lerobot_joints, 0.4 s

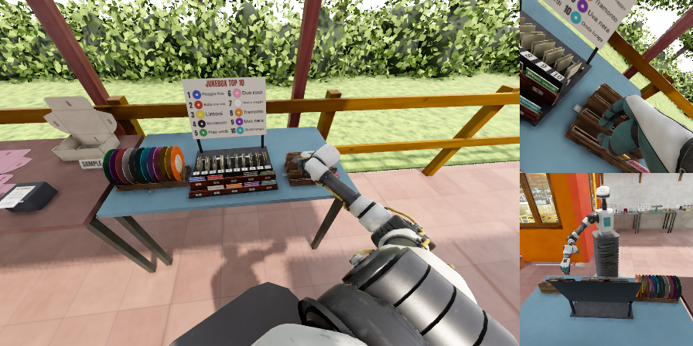R joints 2 53 96 29 -57 35, 477 -546 109, 9 -5 -99, 90 -42 11, 12, tips 15 33 124, 24 61 126, 7 60 125, -10 40 66, -22 39 60. Torso joints 355. Base. Head -32 43. Camera 76 -49 680, 60 -38 -70, -52 -85 1
{"j1.pos": 2.5, "j2.pos": 52.6, "j3.pos": 95.5, "j4.pos": 28.7, "j5.pos": -57.2, "j6.pos": 35.3, "grip.pos": 13, "thumb_x.pos": 14.8, "thumb_y.pos": 33.3, "thumb_z.pos": 124.1, "index_x.pos": 23.9, "index_y.pos": 60.6, "index_z.pos": 125.7, "middle_x.pos": 6.5, "middle_y.pos": 60.1, "middle_z.pos": 125.4, "ring_x.pos": -10.1, "ring_y.pos": 40.3, "ring_z.pos": 65.9, "little_x.pos": -21.5, "little_y.pos": 39.1, "little_z.pos": 59.8, "t1.pos": 355.4, "forward.pos": 0.0, "left.pos": 0.0, "turn_left.pos": 0.0, "pan.pos": -31.5, "tilt.pos": 43.0}

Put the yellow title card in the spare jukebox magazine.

{"j1.pos": -2.4, "j2.pos": 61.5, "j3.pos": 85.4, "j4.pos": 41.7, "j5.pos": -45.7, "j6.pos": 30.2, "grip.pos": 13, "thumb_x.pos": 14.9, "thumb_y.pos": 33.0, "thumb_z.pos": 124.1, "index_x.pos": 23.9, "index_y.pos": 61.0, "index_z.pos": 125.7, "middle_x.pos": 6.5, "middle_y.pos": 60.2, "middle_z.pos": 125.4, "ring_x.pos": -10.1, "ring_y.pos": 40.2, "ring_z.pos": 65.5, "little_x.pos": -20.7, "little_y.pos": 39.2, "little_z.pos": 59.1, "t1.pos": 355.4, "forward.pos": 0.0, "left.pos": 0.0, "turn_left.pos": 0.0, "pan.pos": -31.5, "tilt.pos": 43.0}
